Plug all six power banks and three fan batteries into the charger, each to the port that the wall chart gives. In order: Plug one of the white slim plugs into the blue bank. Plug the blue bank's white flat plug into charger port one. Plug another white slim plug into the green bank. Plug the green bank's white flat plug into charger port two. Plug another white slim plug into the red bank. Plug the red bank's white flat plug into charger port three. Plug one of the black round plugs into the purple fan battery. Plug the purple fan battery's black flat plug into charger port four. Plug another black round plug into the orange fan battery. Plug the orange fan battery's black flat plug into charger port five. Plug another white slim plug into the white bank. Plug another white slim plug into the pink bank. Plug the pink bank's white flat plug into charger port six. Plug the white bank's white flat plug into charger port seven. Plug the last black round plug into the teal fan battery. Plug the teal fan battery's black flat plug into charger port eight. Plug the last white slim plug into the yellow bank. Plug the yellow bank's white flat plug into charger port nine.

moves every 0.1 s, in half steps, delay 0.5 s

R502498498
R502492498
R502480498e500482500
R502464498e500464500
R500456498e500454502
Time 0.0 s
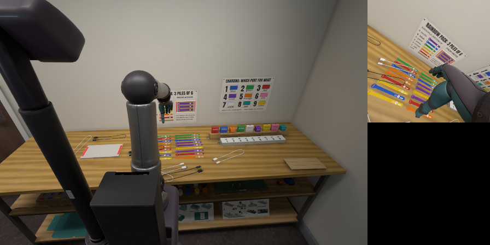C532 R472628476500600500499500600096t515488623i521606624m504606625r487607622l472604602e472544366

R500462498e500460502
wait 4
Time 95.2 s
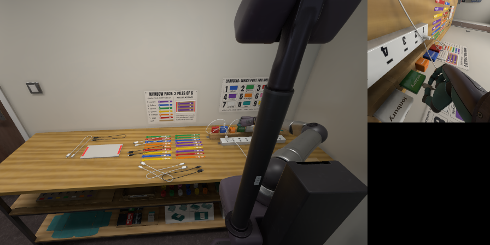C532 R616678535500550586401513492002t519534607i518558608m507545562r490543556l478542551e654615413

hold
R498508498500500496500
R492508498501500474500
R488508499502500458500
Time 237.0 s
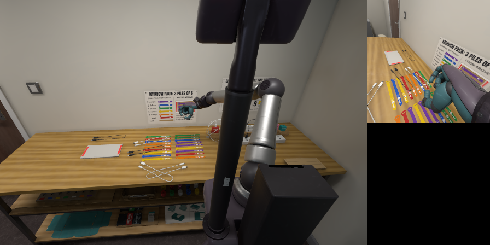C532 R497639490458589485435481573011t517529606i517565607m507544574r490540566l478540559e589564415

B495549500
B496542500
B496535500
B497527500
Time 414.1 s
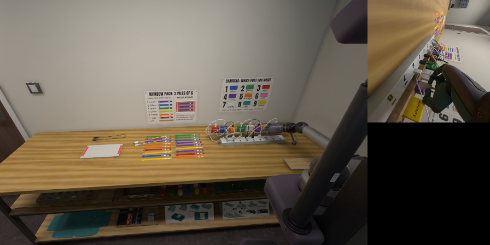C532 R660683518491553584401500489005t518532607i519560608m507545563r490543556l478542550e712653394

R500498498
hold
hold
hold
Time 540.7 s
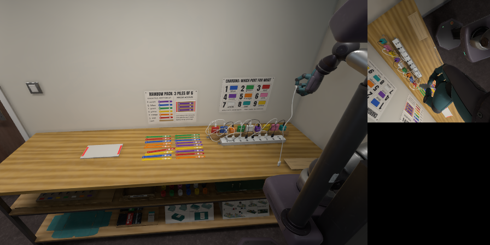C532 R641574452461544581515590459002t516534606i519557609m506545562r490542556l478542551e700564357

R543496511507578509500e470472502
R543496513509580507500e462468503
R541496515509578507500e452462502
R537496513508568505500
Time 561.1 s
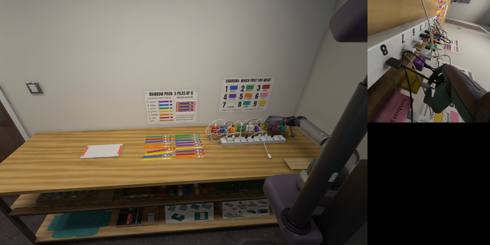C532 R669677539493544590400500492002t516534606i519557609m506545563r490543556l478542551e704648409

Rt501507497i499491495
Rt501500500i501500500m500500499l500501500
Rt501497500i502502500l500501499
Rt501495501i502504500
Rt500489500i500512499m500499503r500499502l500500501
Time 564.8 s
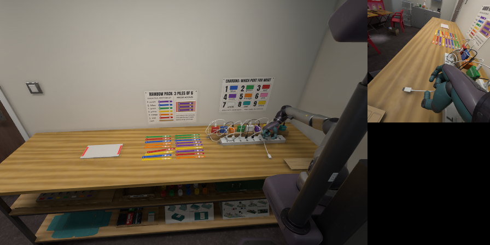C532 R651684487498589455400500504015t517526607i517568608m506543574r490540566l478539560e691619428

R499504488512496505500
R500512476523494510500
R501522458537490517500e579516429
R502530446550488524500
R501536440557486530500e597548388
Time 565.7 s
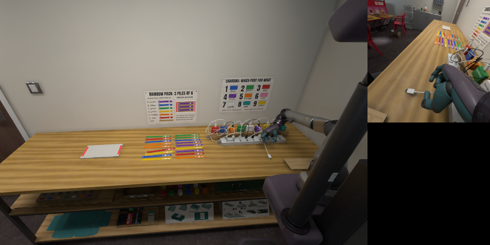C532 R651688484496591458400496501015t517526607i517568608m506543574r490540566l478539560e695621424

R499558482517498511500
R497538490
hold
R500508496
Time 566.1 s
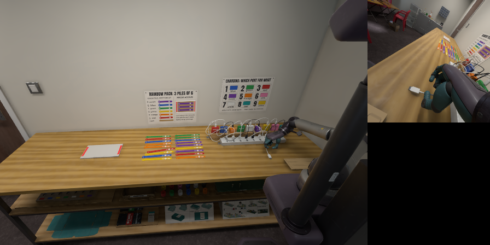C532 R650695475482598486402481491015t517526607i517568608m506543574r490540566l478539560e709630406

R500502498
hold
hold
hold
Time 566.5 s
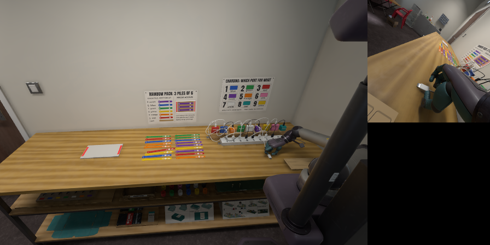C532 R650704472475597499404475487015t517526607i517568608m506543574r490540566l478539560e713638399

hold
hold
hold
hold
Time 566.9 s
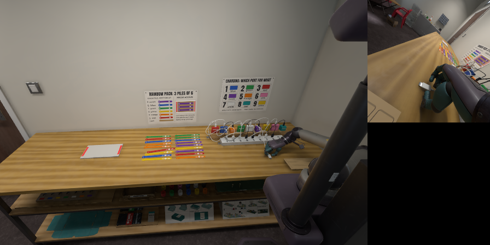C532 R650705472474597499404475487015t517526607i517568608m506543574r490540566l478539560e713639398

R498500498494498496500
R498502498487496491500
R496504500479492486500
R494506500472490480500
R494506500468488478500
R494506500466490477500
R494506500466490475500
R496506498466490475500
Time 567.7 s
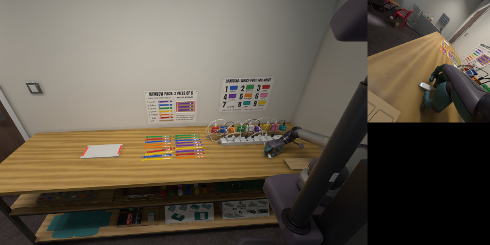C532 R650705472477597495404476486015t517526607i517568608m506543574r490540566l478539560e712638400

R496506500466492475500
R494508498466492475500
R494508500470494478500
R496506498476496482500
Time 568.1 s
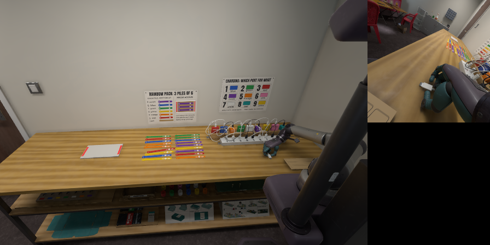C532 R650707471489597477402485484015t517526607i517568608m506543574r490540566l478539560e706634410

R498504498485498487500
hold
hold
hold
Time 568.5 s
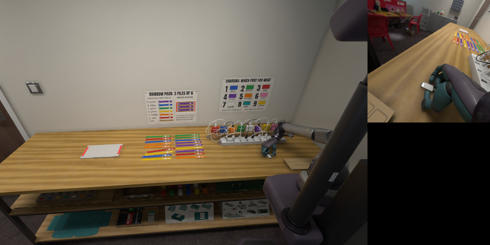C532 R650708471503591459402495481015t517526607i517568608m506543574r490540566l478539560e698632420

hold
Rt500505500i500495500
hold
Ri500495500
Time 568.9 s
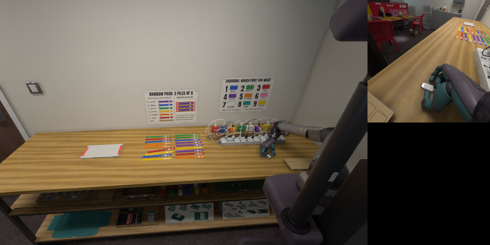C532 R650708471510587451402500480015t517526606i517568608m506543574r490540566l478539560e692632426

Ri501495500
Ri501495500
Rt500502500i501495500
Rt500501499i500497499
Rt501510496i502490495m500500498r500500498l501500498
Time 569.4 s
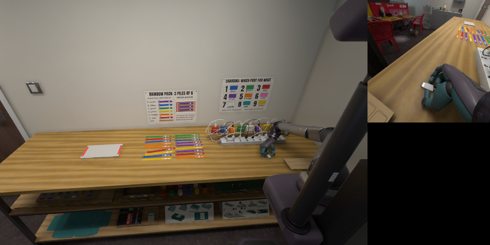C532 R650708471510587451402500480009t518530606i518564608m506543574r490540566l478539560e692632426

Rt502517491i503484490m500500497r500500497
Rt501515493i502486492m500500497l501500497
R500496498t501512495i502488494m500500497r500500497
R500488498t501511495i499489494m500500497r500500497l501500497
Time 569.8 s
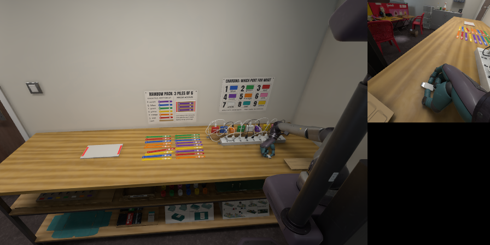C532 R650708471510587451402500480006t518531606i518560608m506543574r490540566l478539560e692632426

R502472502506500502500t501512494i495489493m500500497
R511450507520500504500t501509496i497490495m500500497r500500497l500500498
R524424518539502507500m500500497l500500498
R538400529557502511500t502510495i502488494m500500497r500501497l500500498
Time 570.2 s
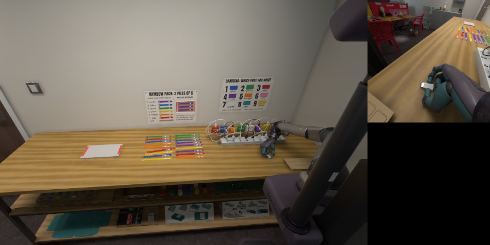C532 R650708471510587451402500480004t518532606i525559608m506543571r490540563l479539557e692632426

R549386540569504515500t502512493i503486492m500500497l500501498
R558382550575504514500t502514492i503484491m500501498r500501498
R565388557577504514500t502516491i503483489r500501498l500501499e566466402
R569396565579504514500t502518490i502481488m500502499l500501499
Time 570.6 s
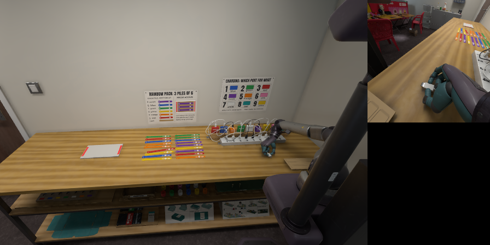C532 R651704472509589456402500480004t517533607i518560609m506543567r490540560l479539554e694629424

R572412570579504514500t502517491i502482489r499501499l500501499
R572434576581506514500t502518490i504481488r499502499
R571468583581506512500t502520488i504480486l500501500
R572500593581506512500
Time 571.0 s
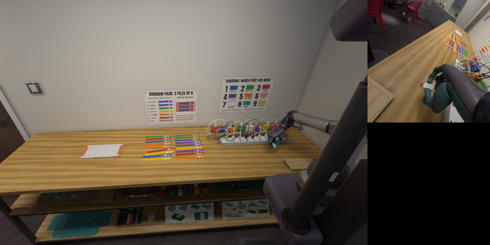C532 R658687480502600491402500482004t518533607i520559609m506544563r490541557l479540552e706618412

R572530601579504512500
R573552607579504510500
R566564599573506508500
R555562584563506507500
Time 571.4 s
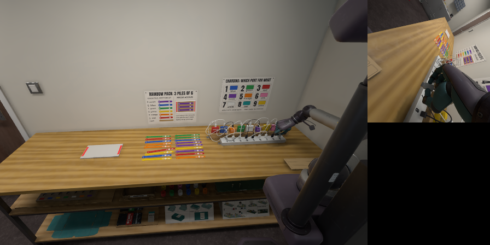C532 R669674493494594534401500484005t518532607i518560609m506545563r490543556l478541551e714618398

R539550561546504504500
hold
hold
R500504504t501516491i503483489
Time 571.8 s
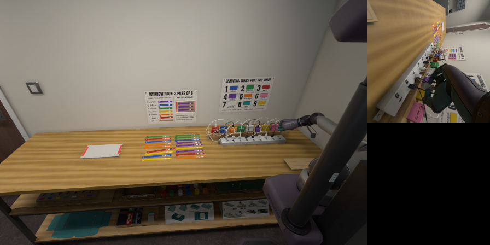C532 R680677511490570571401499486005t517533607i518560609m506545563r490543556l478542551e716634393

Rt500511494i502487492m500500499r500501499l500500499
Rt501509495i502489494r500500499
hold
Rl501500500
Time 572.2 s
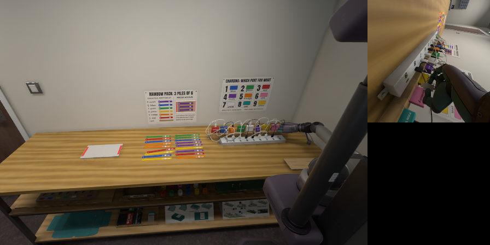C532 R687684521490551585401500488005t517533607i518560609m506545563r490543556l478542551e711651395

hold
hold
hold
hold
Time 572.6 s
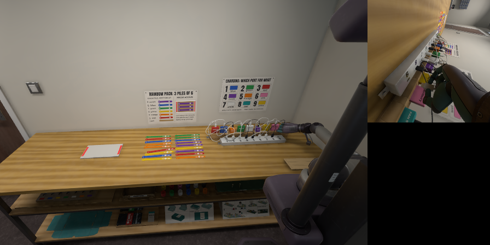C532 R687684522490550586401500488005t517532607i519560609m506545562r490543555l478542550e711652395

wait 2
R498500498
R498508496500500502500
R498518496
R498526496500502504500
R498530496500502506500
R498532496
R500532496498500506500e492512503
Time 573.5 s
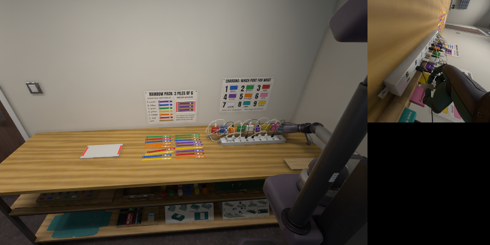C532 R687684522490550586401500488005t517533607i520560609m506545562r490543555l478542550e711652395

R500526496
R500518498
R498512498
R498508498e500498502
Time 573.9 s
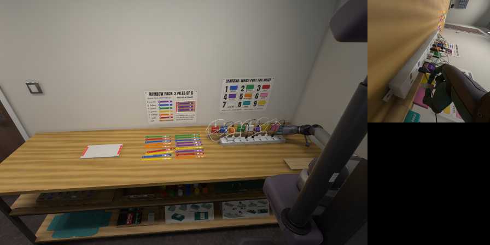C532 R687688521489550586401498489005t517533607i520560609m506545562r490543555l478542550e710654395

Re502494500
R498504498
R500504498
R500506498
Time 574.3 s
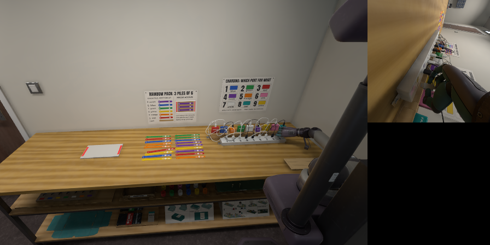C532 R687692521488550586401495489005t517533607i520560609m506545562r490543555l478542550e709656395

R498504498
R498504498
R498504498
Rt502511494i501487492m500500501r500500501l500500501
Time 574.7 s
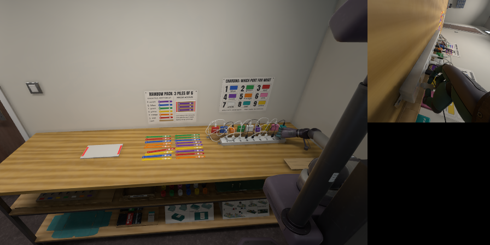C532 R687694521488550586401495489005t517533607i520560609m506545562r490543555l478542550e709656395

Rt503513493i501485491
Rt503515492i502484490
Rt503517491i501482488
Rt504519490i503480487
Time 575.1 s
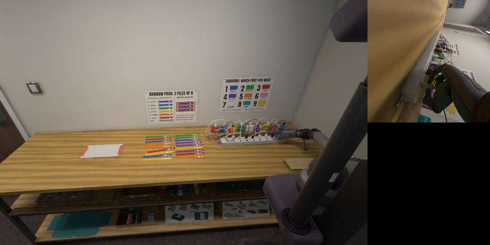C532 R687695521488550586401495489005t516533606i520560609m506545562r490543555l478542550e709656395

Rt504520489i505479486
hold
hold
hold
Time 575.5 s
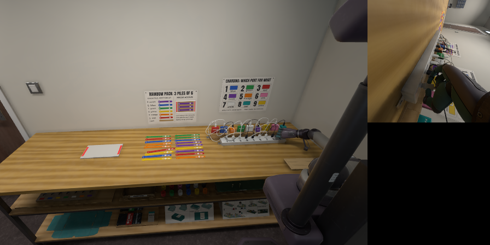C532 R687695521488550586401495489005t516533606i520560609m506545563r490543556l478542551e709656395

Re504488502
Re508478501
Re508474503
R500504500501500508500
R502508500499500516500
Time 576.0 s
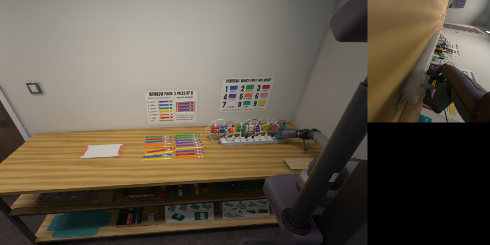C532 R687695521488550586401495489005t516533607i518560610m506545563r490543556l478542551e709656395

R502512500499500518500
R500516498499500516500
R500518498499500512500e493510507
R500520498499500508500e494504506
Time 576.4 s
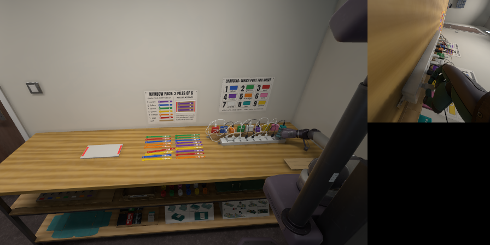C532 R687695521488550586401495489005t516533607i518560610m506545563r490543556l478542551e710654396

R498522500e494502506
R498524500e493508507
R498522500e494506504
R498516498500500498500e500498502
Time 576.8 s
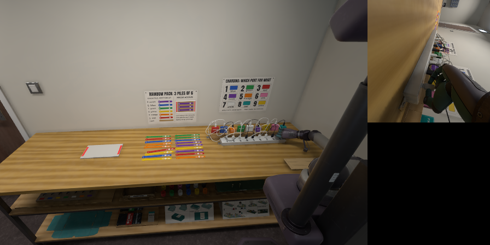C532 R687696521484549586401487489005t515533606i518560610m506545563r490543556l478542551e708655397

R498508498499500490500e504496496
R498498498501500482500e507496489
R498498498501500484500
R498498498
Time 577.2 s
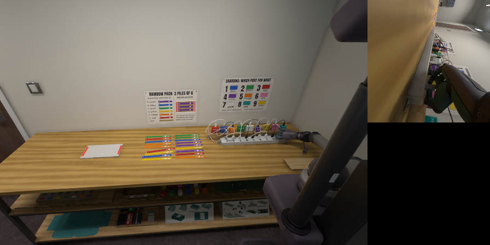C532 R687697521482549585402483489005t513533606i518560610m506545563r490543556l478542551e708655398

hold
hold
hold
Rt504515492i504483490
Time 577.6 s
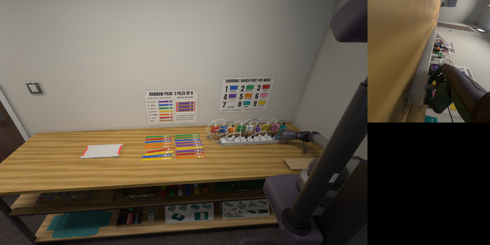C532 R687697521484550585401487489005t513533606i518560610m506545563r490543556l478542551e708654397

Rt501505498i501494497
Rt500499500i500501500
Rt500497500i500503500
Rt500495500i500505500
hold
